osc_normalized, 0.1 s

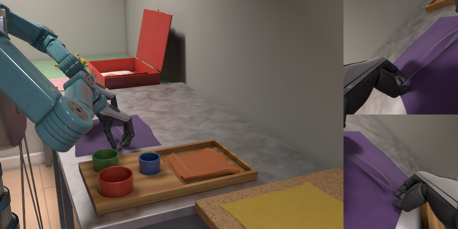R 409 -102 15, 1 1 -100, 100 -6 1, 11, tips 15 31 125, 21 57 126, 4 57 125. L 423 140 15, 0 0 -100, -100 6 0, 11, tips 15 -30 124, 21 -56 125, 4 -57 125. Base. Camera 152 -1176 498, 35 87 -34, 93 -37 0

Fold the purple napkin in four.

[0.000, 0.000, 0.000, 0.000, 0.000, 0.000, 0.88, 0.000, 0.000, 0.000, 0.000, -0.006, -0.003, 0.000, 0.000, 0.000, 0.000, 0.000, 0.000, 0.000, 0.000, 0.000, 0.87, -0.001, -0.009, 0.001, 0.000, 0.000, 0.000, 0.000, 0.000, 0.000, 0.000, 0.000, 0.000]
